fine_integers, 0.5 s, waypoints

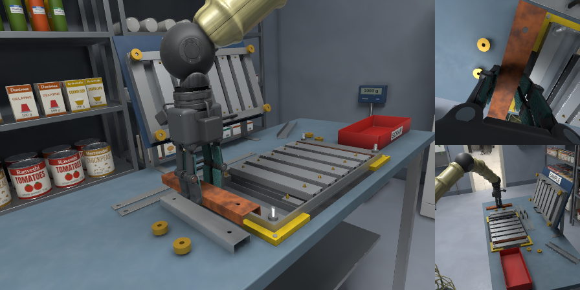R 833 125 85, 0 0 -100, -36 -93 0, 39. Base. Camera 577 499 295, 48 -83 -29, -87 -48 -8
83285,12493,8473,30867,-5667,-16,3931,0,0,0

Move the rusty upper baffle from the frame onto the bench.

86819,24485,6103,30929,-5677,107,2963,-3,2,-1
